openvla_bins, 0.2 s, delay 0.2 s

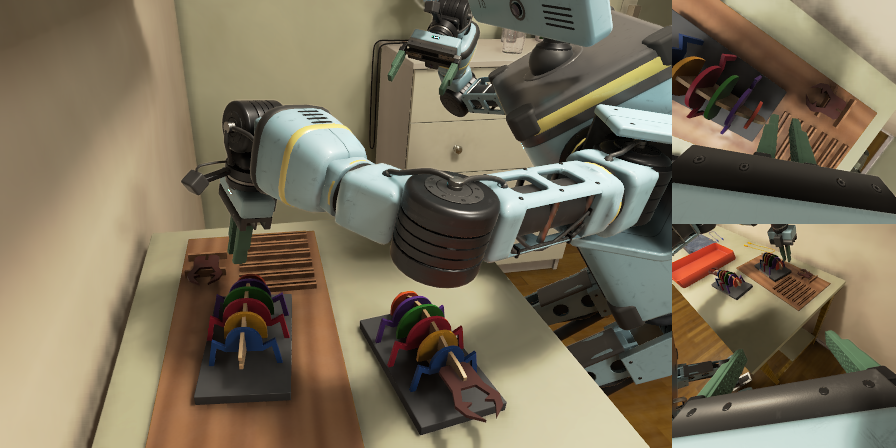R 178 -315 1082, -45 84 -29, -87 -35 34, 110. L -155 43 772, -22 85 48, -45 -52 73, 16. Base. Camera 519, 1 -87 -49

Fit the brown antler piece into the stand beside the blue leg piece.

128 128 128 128 128 128 255 123 127 133 138 108 108 126 128 128 128
